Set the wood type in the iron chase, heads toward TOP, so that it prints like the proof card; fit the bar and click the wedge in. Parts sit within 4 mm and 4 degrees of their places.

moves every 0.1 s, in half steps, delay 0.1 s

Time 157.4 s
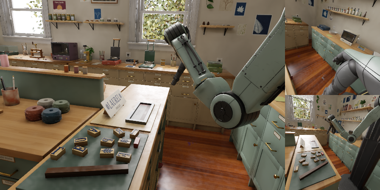C518 R555548458494594533597498524115t519487648i527625649m505626650r484626645e565544365

hold
R490502495500496500500
R478504487500488497500
R464504478500478494500
R449506470500470494500
R440508467500464494500
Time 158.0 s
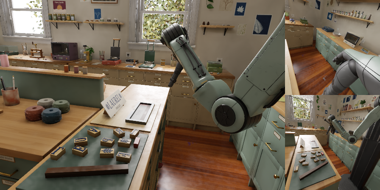C518 R548549453492594532592495538115t519487648i527625649m505626650r484626645e565546360

R439508465502464496500
R441508464502464496500
R441508464503464495500
R441510464503462495500
R439510462503462495500
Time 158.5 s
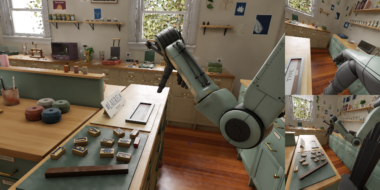C518 R531552443487594530573489567115t519487648i527625649m505626650r484626645e567550349

R441508461503464495500
R444508461502464496500
R444508461502464496500
R444508461503464495500
R445510460505464496500
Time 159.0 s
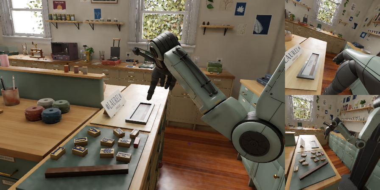C518 R515554432482594528545483588115t519487648i527625649m505626650r484626645e570552341

R445510457505464496500
R447508456505464496500
R449508454503464497500
R451510455503464497500
R453510453505462496500
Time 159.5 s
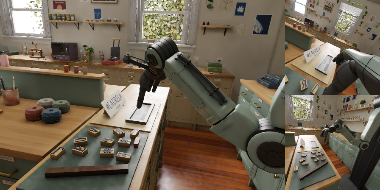C518 R500557420477594525512478597115t519487648i527625649m505626650r484626645e575553335

R455508449505462496500
R456508448505464496500
R458508447505464496500
R461510444505464496500
R465508443505464496500
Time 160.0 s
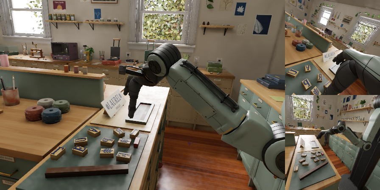C518 R487559405474594521477473593115t519487648i527625649m505626650r484626645e581554330

R468508443505464496500
R469508442505464496500
R470508439505464496500
R471510438504464499500
R472510439504464499500
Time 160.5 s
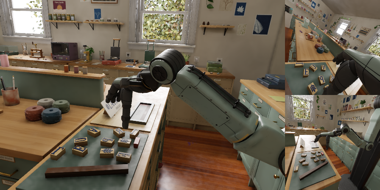C518 R479561389471594517446469578115t519487648i527625649m505626650r484626645e586554327

R475508440505464496500
R475508440506462498500
R474508438504462499500
R477510438504464499500
R478510437506464498500
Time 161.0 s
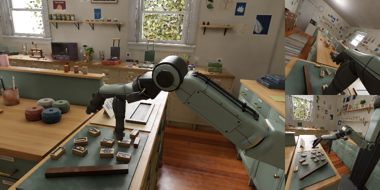C518 R472564371469594512422467553115t519487648i527625649m505626650r484626645e590554326

R478508437506464498500
R478508437506464498500
R478508437504464499500
R480508436504464499500
R481508437506464500500
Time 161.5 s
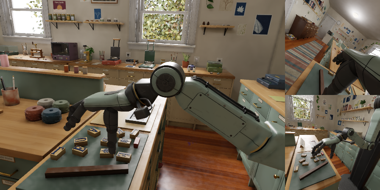C518 R466566353468594508408467521115t519487648i527625649m505626650r484626645e590554326

R483508446506468500500
R486506459503476500500
R492504475502486499500
R498502491500494500500
hold
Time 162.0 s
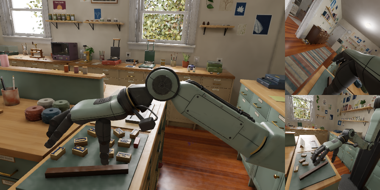C518 R463567344466594505406466502115t519487648i527625649m505626650r484626645e589554327

hold
hold
R500500500 B500500499
B500500495
B500500490
B500500485
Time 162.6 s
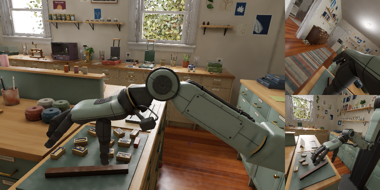C518 R463567345466594505406466503115t519487648i527625649m505626650r484626645e589554327

B500500481
B500500476
B500500472
R501500501 B500500468
B500500464
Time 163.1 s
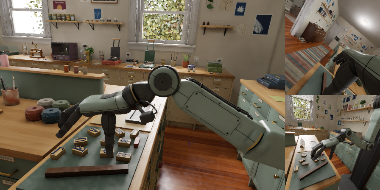C518 R465567357467594508407466511115t519487648i527625649m505626650r484626645e589554328

B500500459
B500500456
R499500502 B500500452
B500500449
B500500445
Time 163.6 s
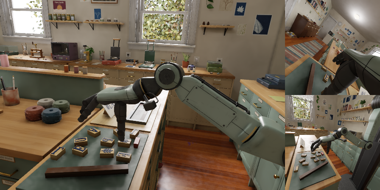C518 R473567381469594513410466527115t519487648i527625649m505626650r484626645e590554331

B500500443
B500500440
B500500438
R502500501 B500500436
B500500434
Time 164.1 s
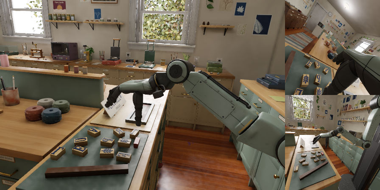C518 R489567410472594520418466546115t519487648i527625649m505626650r484626645e592554335

B500500432
B500500431
B500500430
B500500430
B500500430
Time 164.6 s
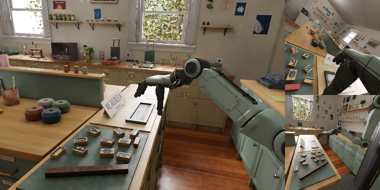C518 R515567437478594526433466566115t519487648i527625649m505626650r484626645e595554338

B500500430
B500500430
B500500430
B500500431
B500500433
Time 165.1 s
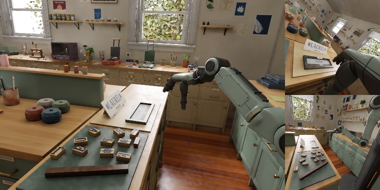C518 R548567458486594531453466582115t519487648i527625649m505626650r484626645e599554341

B500500435
B500500437
B500500439
B500500441
B500500444
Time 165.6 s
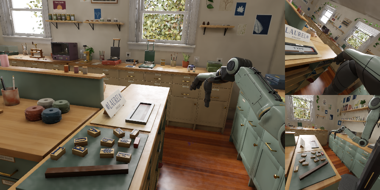C518 R582567468494594533474466591115t519487648i527625649m505626650r484626645e602554342

B500500447
B500500450
B500500454
R497500499 B500500458
B500500462
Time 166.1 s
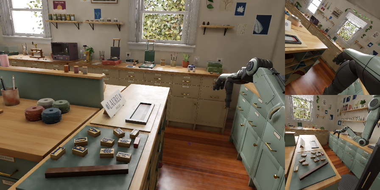C518 R609567470501594534492466594115t519487648i527625649m505626650r484626645e606554343

B500500465
B500500469
B500500474
B500500479
B500500483
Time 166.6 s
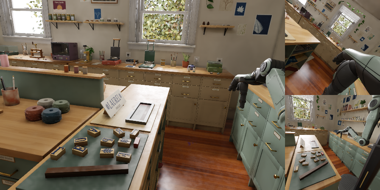C518 R626567468505594534503466594115t519487648i527625649m505626650r484626645e607554343

R498500501 B500500488
B500500493
hold
B507500499
B518500500
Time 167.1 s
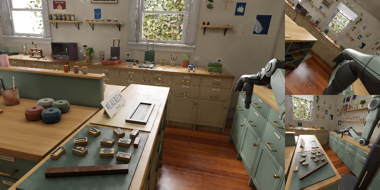C518 R631567468506594534507466594115t519487648i527625649m505626650r484626645e608554344

B530500500
B540500501
R501504507 B548500501
B553500501
B555500500
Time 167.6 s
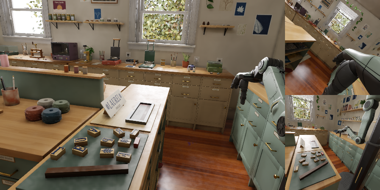C518 R633567488506594534506466594115t519487648i527625649m505626650r484626645e611554366

B553500500
B548500500
B541500500
B531500500
B520500500
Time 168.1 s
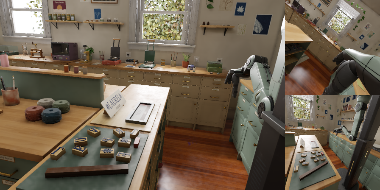C518 R637568515506594533506466594115t519487648i527625649m505626650r484626645e614554390

hold
B500500503
B499500508
B500500513
B500500518
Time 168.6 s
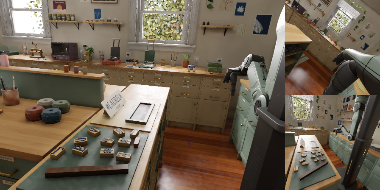C518 R635567517505594534505466594115t519487648i527625649m505626650r484626645e614554392

B500500523
R497500500 B500500528
B500500533
B500500537
B500500541
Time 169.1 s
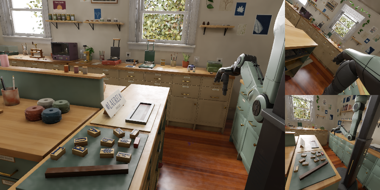C518 R620567519502594534495466594115t519487648i527625649m505626650r484626645e612554392

B500500545
B500500549
B500500553
B500500556
R498500501 B500500559
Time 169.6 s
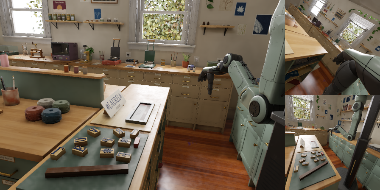C518 R593567518496594534478466592115t519487648i527625649m505626650r484626645e609554392

R498500501 B500500561
B500500563
B500500566
B500500568
B500500569
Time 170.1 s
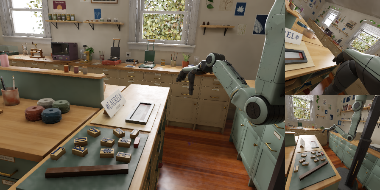C518 R559567509488594532457466584115t519487648i527625649m505626650r484626645e605554390

B500500569
B500500570
B500500570
B500500570
B500500569
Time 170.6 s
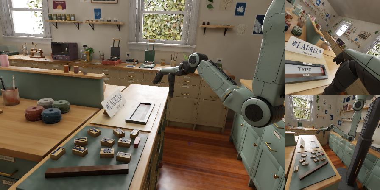C518 R526567490480594527436466569115t519487648i527625649m505626650r484626645e601554388

B500500568
B500500567
B500500565
B500500563
B500500561
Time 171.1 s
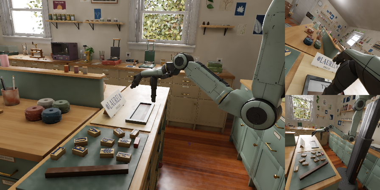C518 R499567464474594521421466551115t519487648i527625649m505626650r484626645e598554384

B500500558
B500500555
B500500552
B500500548
B500500544
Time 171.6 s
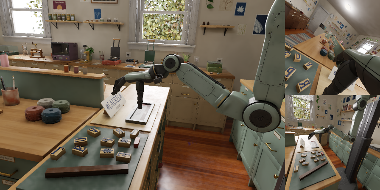C518 R483567438470594515412466533115t519487648i527625649m505626650r484626645e597554381

B500500540
B500500536
B500500531
R500500503 B500500526
B500500522
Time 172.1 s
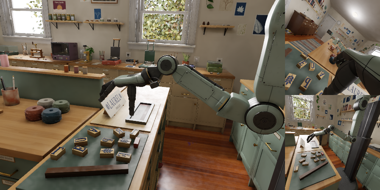C518 R475567419468594511408466520115t519487648i527625649m505626650r484626645e596554379

B500500517
R502500501 B500500512
B500500506
hold
hold
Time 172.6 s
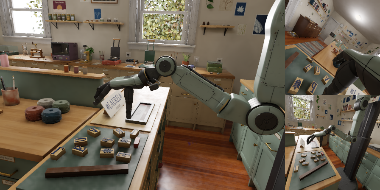C518 R473567413467594509407466516115t519487648i527625649m505626650r484626645e596554378

hold
Ri499500500m500496500
Ri497500500m500472496r500482501
Ri494500500m501440475r500449490
Ri494500499m502441453r502428457
Rm502465451r503447439
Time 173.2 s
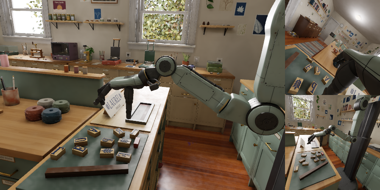C518 R473567413467594509407466516094t519487648i522624649m506575633r484585640e596554378

Rm502487472r502480450
Rm501496490r501500481
Rm500498494r500500494
Rt500501500i499500500r500500497
R503504500497506500500t500504501i499497500
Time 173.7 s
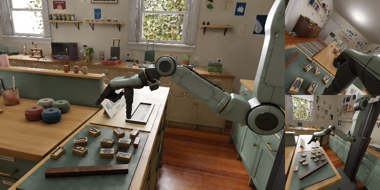C518 R473567413467594509407466516080t520487648i520620650m508553591r486549582e596554378

R507508498494516500500t500507501i500494500r500500499
R511512497492524503500t500509501i500491500
R514514496489530503500t500510500i500491499
R515516498486534504500t500510500i500491500
R514518499486536504500t500510500i500491500
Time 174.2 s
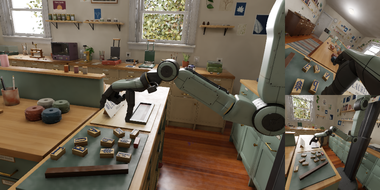C518 R476570413467594508413467537061t520500649i520607650m508552590r486549580e601554377

R514520499487538502500t500511500i500490500
R515520498487536502500t500511500i500489500
R515518498487536502500t500511500i500496500
R515518498487536502500t500508500i500496500
R515518498487536502500i501492499m500500499r500500499
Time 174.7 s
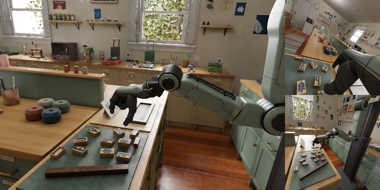C518 R480575412467594508433471568038t520517649i520595650m508552590r486549580e605554378

R514518499487536502500t500498500i500499500r501500500
R514518499487536502500t500501500i500501500r501500500
R514518499486536504500i499502500r500500501
R515518498487536502500m500500501r499500500
R515518498486536501500
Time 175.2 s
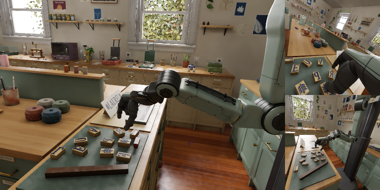C518 R485580412467594507461479590034t520519649i520592650m508552589r487549580e603554379

R515520498486536501500
R514520499487536502500
R514518499487536502500
R517518499486536501500
R515518498486534501500
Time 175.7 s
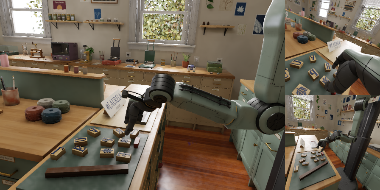C518 R489586412467594507495491599033t520520649i519592650m508552590r486549580e597554380

R513520498487534499500
R510522498490526499500
R506520500494514500500
R504516501
R501510501
